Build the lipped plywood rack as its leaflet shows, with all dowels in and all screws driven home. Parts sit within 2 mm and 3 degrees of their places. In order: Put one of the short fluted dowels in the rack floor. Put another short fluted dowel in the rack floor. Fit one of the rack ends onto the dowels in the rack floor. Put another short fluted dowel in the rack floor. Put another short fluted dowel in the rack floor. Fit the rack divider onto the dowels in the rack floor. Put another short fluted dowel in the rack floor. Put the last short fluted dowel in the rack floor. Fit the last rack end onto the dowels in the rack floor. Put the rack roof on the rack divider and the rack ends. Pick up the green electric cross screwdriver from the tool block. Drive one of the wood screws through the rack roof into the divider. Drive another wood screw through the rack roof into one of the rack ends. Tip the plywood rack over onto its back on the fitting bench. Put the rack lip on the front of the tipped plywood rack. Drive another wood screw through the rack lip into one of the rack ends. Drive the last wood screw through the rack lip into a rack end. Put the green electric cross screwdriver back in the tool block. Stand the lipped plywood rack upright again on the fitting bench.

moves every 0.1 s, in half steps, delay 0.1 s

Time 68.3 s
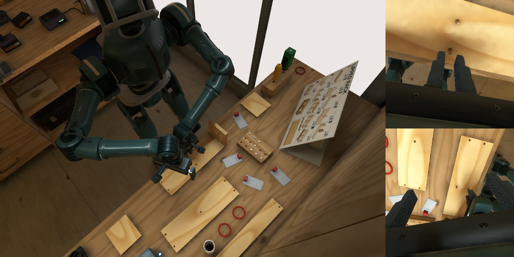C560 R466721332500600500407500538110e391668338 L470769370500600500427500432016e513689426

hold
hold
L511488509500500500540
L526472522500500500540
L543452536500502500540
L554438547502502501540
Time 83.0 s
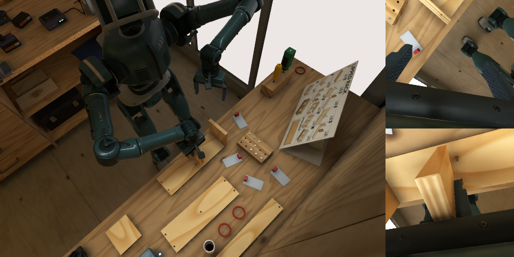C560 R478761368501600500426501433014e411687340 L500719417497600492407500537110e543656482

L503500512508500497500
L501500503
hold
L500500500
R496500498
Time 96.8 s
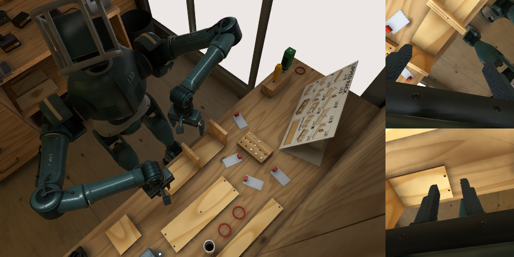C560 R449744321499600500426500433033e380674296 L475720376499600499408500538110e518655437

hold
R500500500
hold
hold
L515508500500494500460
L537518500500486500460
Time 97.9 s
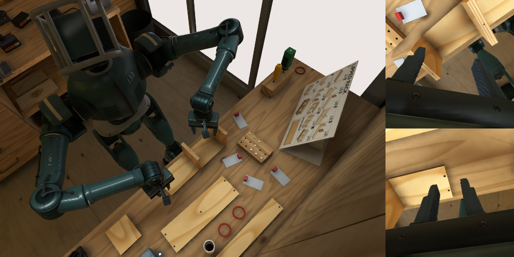C560 R448744321499600500426500433033e380674295 L494730375499600500401499512068e521662443

L602554499500458500460e506522518
L602554499499458497461
L602552499499458497500
L603554497500458500500
L603554497500458500500
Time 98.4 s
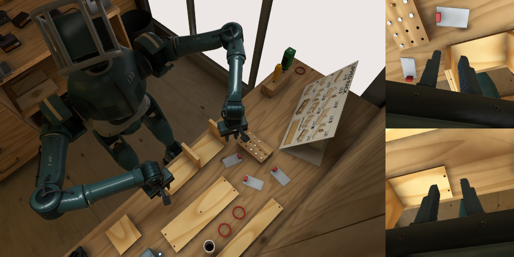C560 R448744321499600500426500433033e380674295 L525746375499600500405499468019e523671447

L603554497499458497500
L600552498499458497500
L588546497498464499500
L572538497498470499500
L554526496499478497500
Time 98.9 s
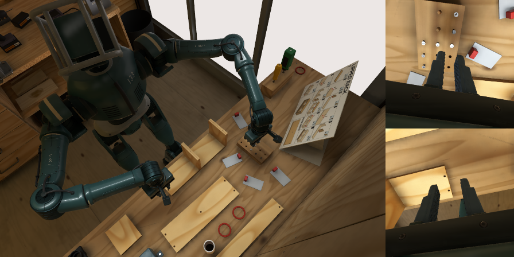C560 R449744321499600500426500433033e380674295 L548759375499600500420500440016e524678442

L534516497501484498500
L517508496
hold
hold
hold
hold
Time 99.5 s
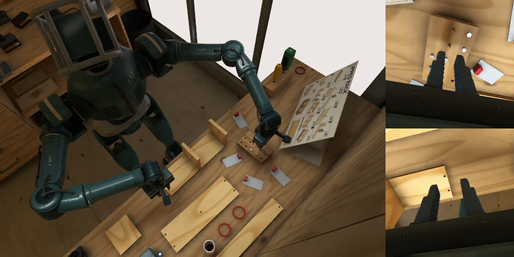C560 R449744321499600500426500433033e380674296 L554762374500600500427501432016e523681437

hold
L500520500
L501540503497500501500e499514493
L501550503
L500548500
L500542500
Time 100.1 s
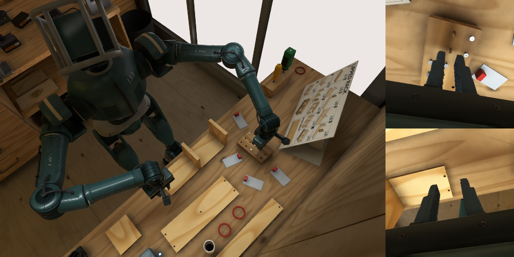C560 R449744321499600500426500433033e380674295 L554770375500600500427499432016e523685436

L500530500
L500516500
hold
hold
L500500500500500500484
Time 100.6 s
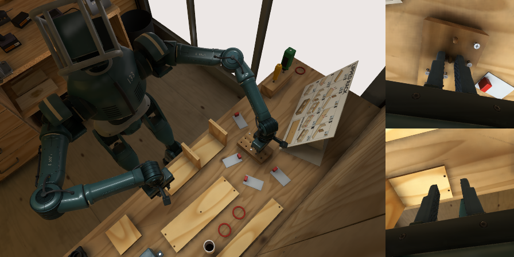C560 R448744321499600500426500433033e380674295 L554776375500600499427499432016e523688435

hold
L500500500
hold
hold
hold
R490490492 L500480500
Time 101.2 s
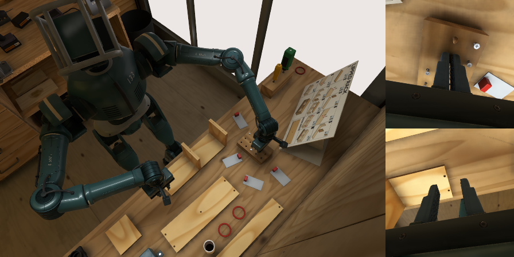C560 R449744321499600500426500433033e380674295 L554776375500600499427499432004e523688435

R478476480 L496462498
R464460468 L477456488500506500500
R455450458 L453464477502514501500
R445444449 L425472461502522501500
R440438445 L402478449500528500500e496476479
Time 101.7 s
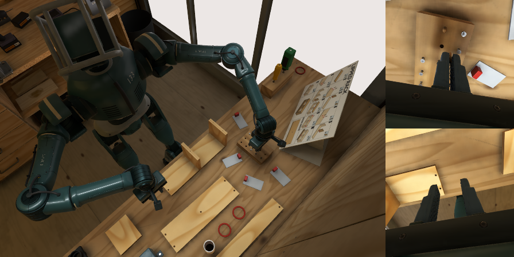C560 R442736315500600500426500433033e370671294 L549768372500600500423500436004e523683436

R444442451 L389478444500532500500e493474465
R454452459 L387478443500532500500
R467466469 L389478444500532500500
R479476478 L390478442502532501500
L388478441502532501500
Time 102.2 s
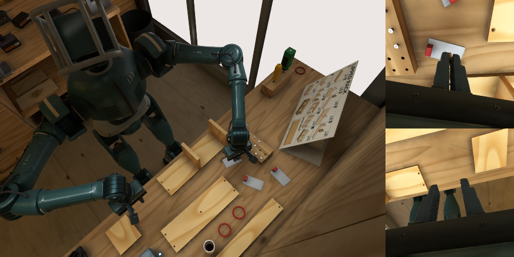C560 R429722303500600500426500433033e354668295 L521761357500600500408500460004e521677427

R497498497 L387480443500532500500
R500500500 L386484445500532500500e467484432
L386490447500532500500
L383500454500532500500
L382512462500532500500
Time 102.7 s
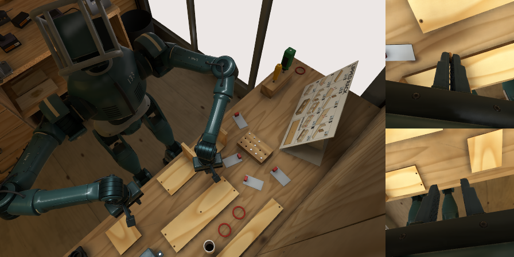C560 R427721302499600500426500433033e352667295 L490757342501600500401501490004e513674408

L381524468500532500500
L381530473499532502500
L389532476499530502500
L403528479500526500500
L428520486500520500500
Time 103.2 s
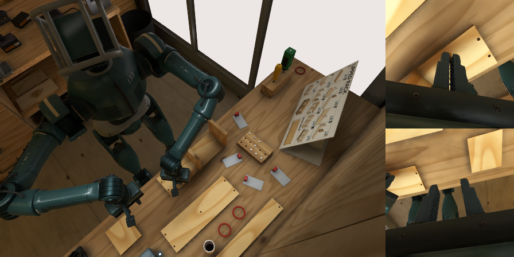C560 R427721302499600500426500433033e352667295 L458763334500600500402500519004e499680390

L454514490500512500500
L479508493500506500500
L492502499
Le498490499
hold
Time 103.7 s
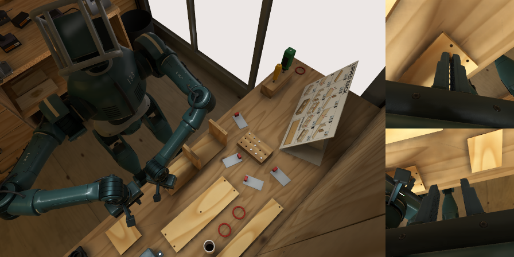C560 R427721302499600500426500433033e352667295 L447766332500600501405500530004e492682384

hold
L500516500
L499532502499500502500
L497540501497500501500
L499536502
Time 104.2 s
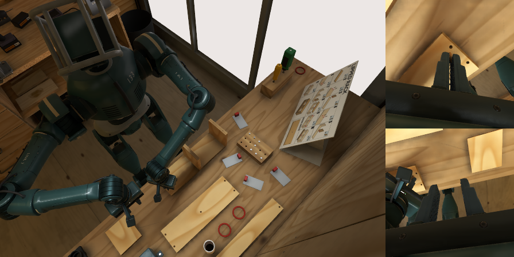C560 R427721302500600500426500433033e352667295 L447769332500600500405500530004e491683384

L497526501
L500518500
L500516500
L500514500
L500508500
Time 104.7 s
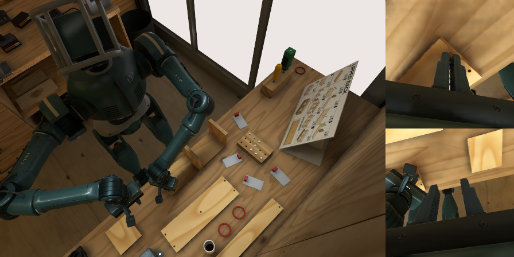C560 R427721302500600500426500433033e352667295 L446776332500600500404500530004e490688384

hold
hold
L501510498
L501514498
L501518498
L501520498
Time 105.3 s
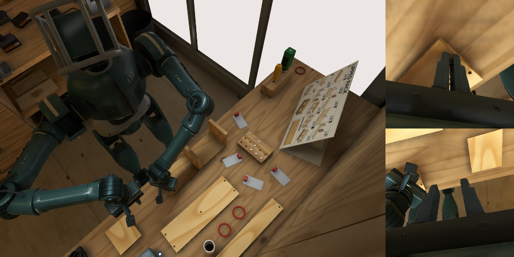C560 R427721302500600500426500433033e352667295 L446777332500600500404500529004e490689383

hold
hold
L501508498500500500514
L500500500500500500512
L500498500
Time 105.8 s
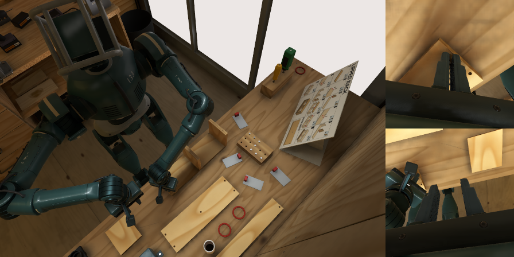C560 R427721302499600500426500433033e352667295 L446778332500600500404500529008e490689383

L500492500
L500478500
L500464500
L500460500
L500466500
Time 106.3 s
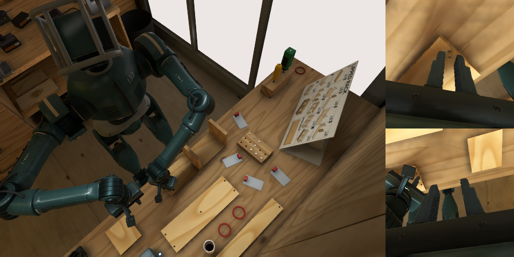C560 R427721302500600500426500433033e352667295 L446772332500600499404500530016e491685384

L500478500
hold
L500500500
hold
L502500501
L517500505500494500500
L539498511500484500500
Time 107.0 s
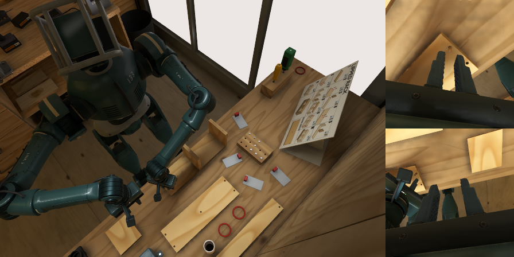C560 R427721302500600500426500433033e352667295 L447769332500600500404500530016e492683384

L563496521500474500500
L584494528500468500500
L599494532500462500500
L608494536500456500500
L614494538500454500500e551484564
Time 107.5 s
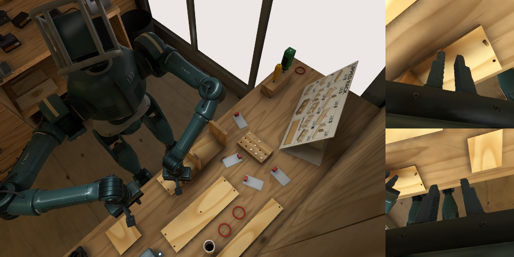C560 R427721302500600500426500433033e352667295 L468767339500600499400500501016e506680398

L614494538500454500500
L612492537500456500500
L614492538500456500500
L614492538500454500500
L614492538500454500500
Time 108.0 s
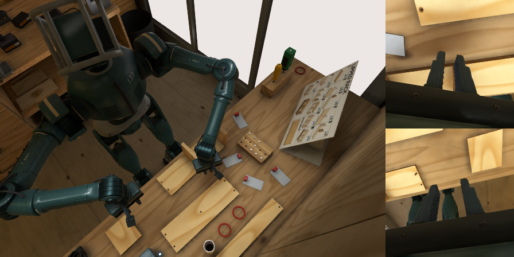C560 R427721302500600500426500433033e352667295 L496766348500600499407500463016e516678413

L614492538500454500500
L612492537500456500500e515498543
L613494536500456500500e510500532
L615492536500454500500e508504527
L614492538500454500500
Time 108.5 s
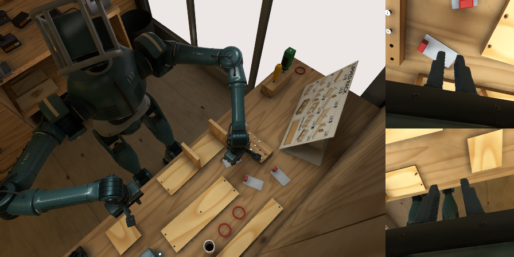C560 R427721302500600500426500433033e352667295 L530764359500600500434500425016e521679428

L610492537500456500500
L597494533500462500500
L581496529500468500500
L560496518501476498500
L539498511501484498500
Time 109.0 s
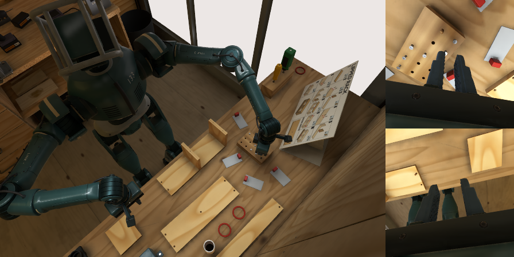C560 R427721302500600500426500433033e352667295 L556762368499600500466500406016e522682430

L517498505
hold
hold
hold
L500522500
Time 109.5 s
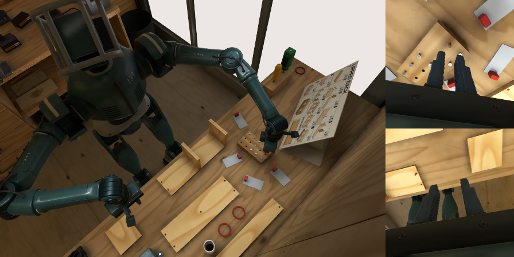C560 R427721302500600500426500433033e352667295 L559762369500600500470500405016e522683429

L502542501
L500552500
L501548498498500499500
L501540498
L500530500
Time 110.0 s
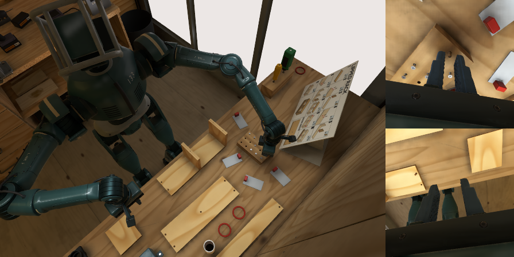C560 R427721302499600500426500433033e352667295 L560773369500600500470500405016e521688427

L500516500
hold
hold
L498500499500500500484
hold
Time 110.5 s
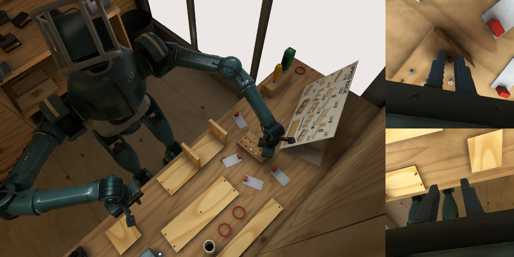C560 R427721302500600500426500433033e352667295 L560776369500600500470500405016e521691426

hold
hold
hold
hold
L500480500
L498462499
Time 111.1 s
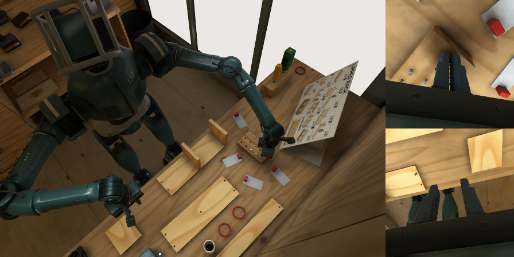C560 R427721302500600500426500433033e352667295 L559776369500600500470500405004e521691426

L479460493500508500500
L455466484502516501500e505464509
L425474471502528501500
L400478463500538500500
L387482460500542500500
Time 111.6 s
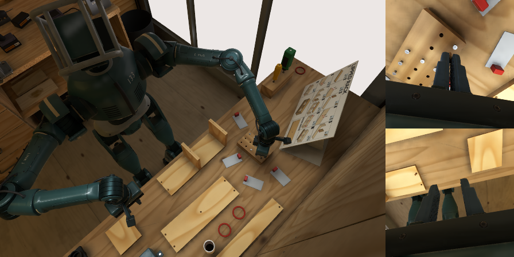C560 R427721302499600500426500433033e352668295 L550767365500600500459500409004e522683429

L385480459502544501500
L386480457502544501500
L386482457502542501500e486478460
L386480457500542500500
L384480457499544502500
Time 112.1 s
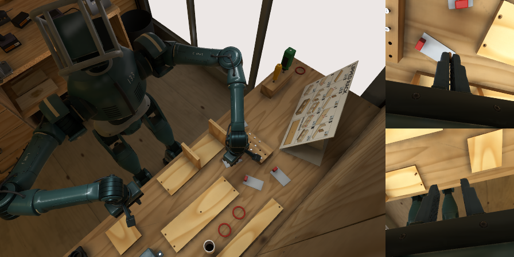C560 R427721302499600500426500433033e352667295 L519761354501600500426501433004e520677423

L384482457501544503500
L385486459502544501500
L382492467500544500500e467492439
L381502475500544500500e462492439
L379512483500544500500
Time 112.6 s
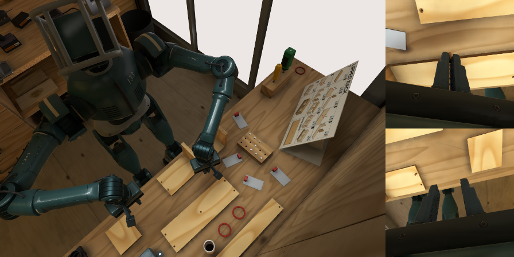C560 R427721302499600500426500433033e352667295 L488757344500600500405500468004e513674408

L378522491500544500500
L379528496499542502500
L382532497499542502500
L392530499500540500500
L405524500500534500500
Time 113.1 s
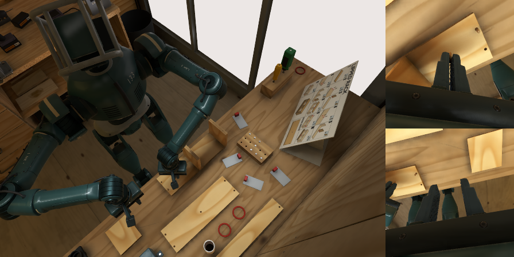C560 R427721302499600500426500433033e352667295 L455763341500600500400500509004e501677392

L429518499500526500500
L455512499500516500500
L478506500500508500500
hold
hold
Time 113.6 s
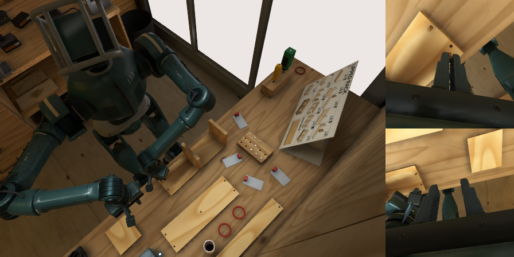C560 R427721302499600500426500433033e352667295 L438767341500600500404500529004e491680384

hold
L500514500
L500528500
L500536500
L500532500
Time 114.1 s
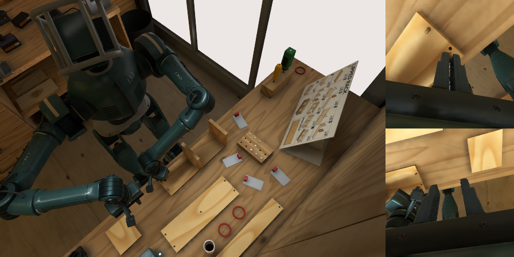C560 R427721302499600500426500433033e352667295 L438771341500600500405500530004e491682384

L500526500
L500516500499500502500
L500514500
L500512500
L501510498
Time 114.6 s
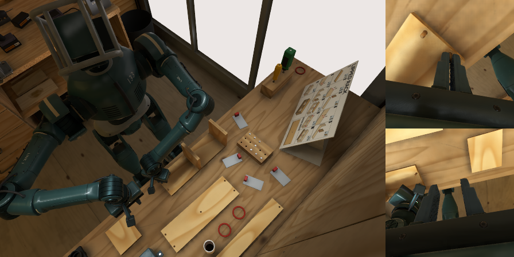C560 R427721302500600500426500433033e352667295 L438776341499600500405499530004e490686383

hold
hold
hold
L501508498
L500514500
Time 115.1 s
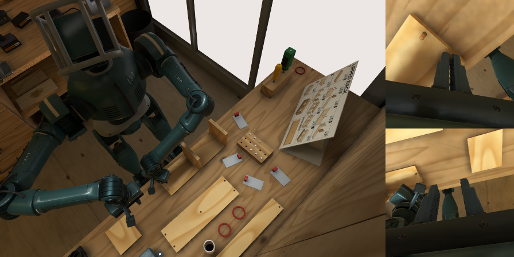C560 R427721302500600500426500433033e352667295 L438777341499600500405499530004e490687383

L500516500
L500518500
L500516500
L502516501
hold
hold
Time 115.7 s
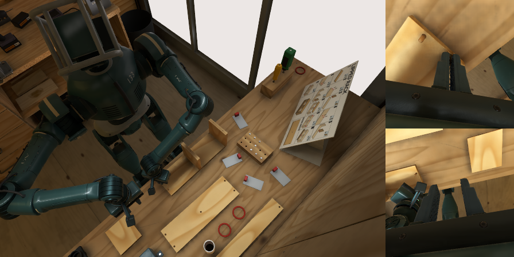C560 R427721302500600500426500433033e352667295 L438778341499600500404499530004e490688383

L501506503503500499514
L501498503503500499512
hold
L500492500
L500478500
L500464500
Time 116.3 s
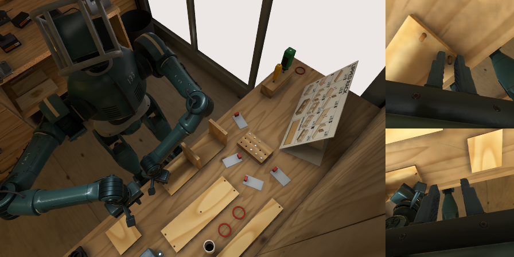C560 R427721302500600500426500433033e352667295 L438777341500600501404499530016e490687383

L500460500
L500464500e505470504
L500480500
hold
hold
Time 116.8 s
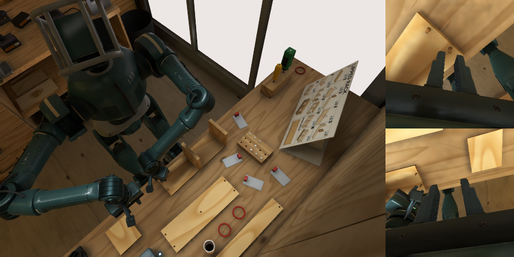C560 R427721302499600500426500433033e352668295 L438769341500600500404500530016e491681384

L500500500
R498504499500500500540
R490520494500500500540e489502500
R479542487500500500540
R467570480500500500540
R457592474500500500540
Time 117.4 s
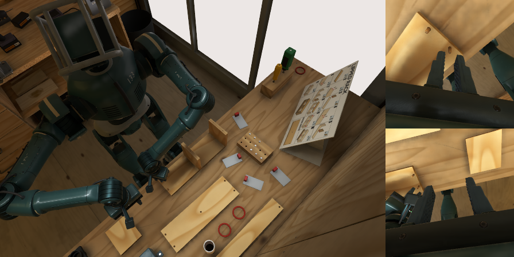C560 R425725300500600500426500433053e350669295 L438769341500600501405499530016e490681384

R450604469500498500540
R446610467498498499539
R446612467e462534508
R446610467
R450602469
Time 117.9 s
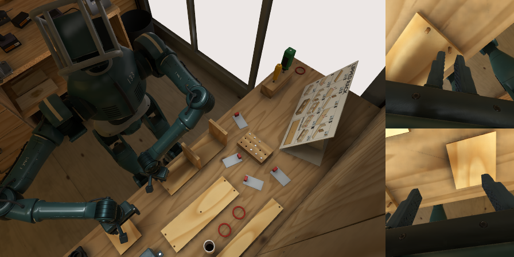C560 R412753292500600500426500432098e339680296 L438769341500600501405500530016e491681384

R455592473
R467568480
R479544487
R490522494
R494506498499498502500
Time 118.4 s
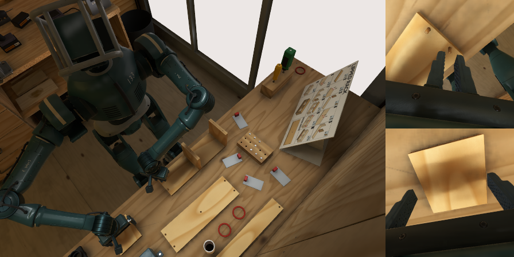C560 R402774286500600500426501432110e335687298 L438769341500600501404500530016e491681384

R500500500
R502500501500500500500
hold
R501500503497502503500
R503500503493502506500
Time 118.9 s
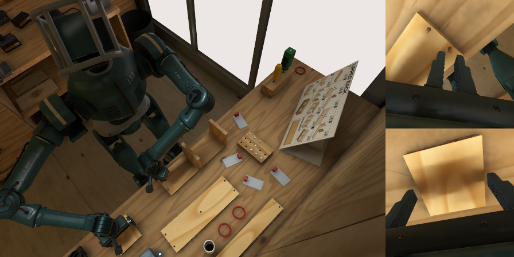C560 R402775286500600500427500432110e335687297 L438769341500600501404499530016e491681384

R502500505493500506500
R502502505496500505500
R501510503497500503500
R500518500
R500516500
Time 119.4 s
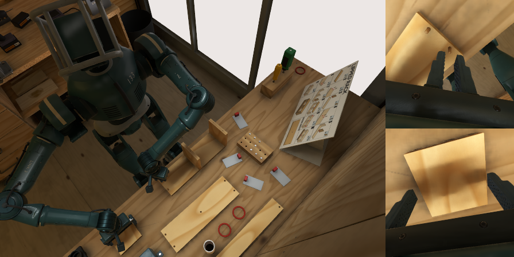C560 R402776287495600495426493433110e338688297 L438769341500600501404499530016e491681384

R501510498
R497504497
R495502496
R497502497503500499500
R498502499503500497500
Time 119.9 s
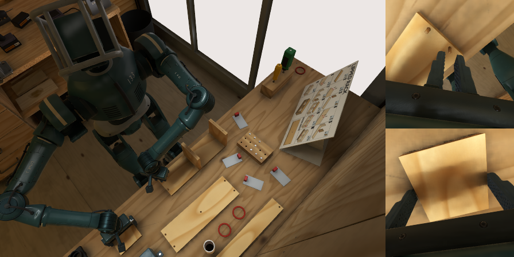C560 R402779286495600495426493433110e338689297 L438769341500600501405499530016e491681384

R498504499505500493500
R498506499507500492500
R498510499
R498518499
R498522499
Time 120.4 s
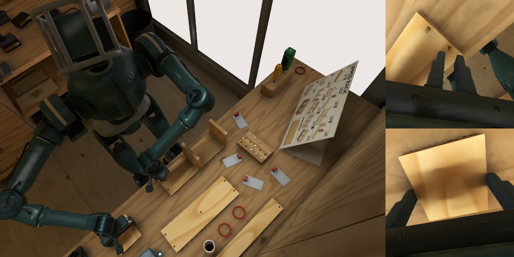C560 R402779286499600499426499433110e336689297 L438769341500600500405500530016e491681384

R498524499
R498524499
hold
hold
R497510501507498492500
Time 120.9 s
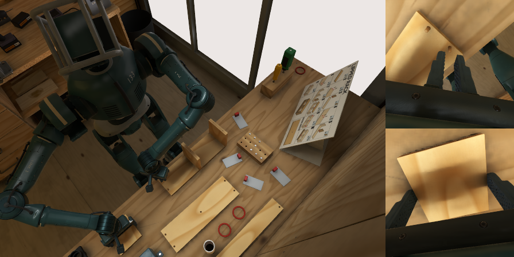C560 R402779286497600497426496433110e338689297 L438769342500600500404500530016e491681384

R497496501511496489500
R497486501e482488506
R498480499508498492500
R499484502
hold
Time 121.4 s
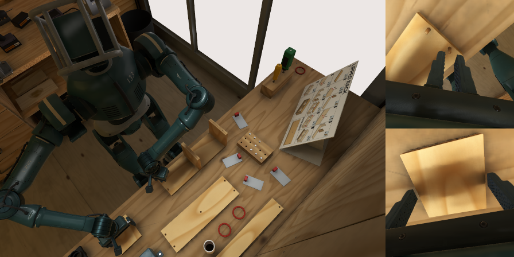C560 R401777286502600502427503432110e335687298 L438769341500600501405499530016e490681383

hold
hold
R504498502494500504500
R506498502490502509500
R506498502489502511500
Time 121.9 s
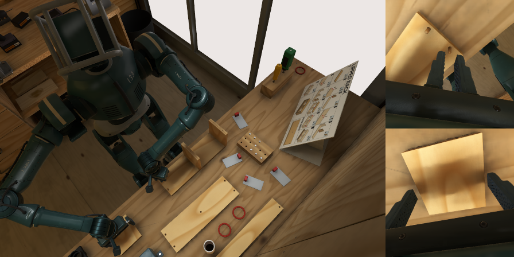C560 R401776286502600501427502432110e334687298 L438769341500600501405499530016e490681384

R504500500492502510500
R504508502
R502516501
R500516500
R498512499
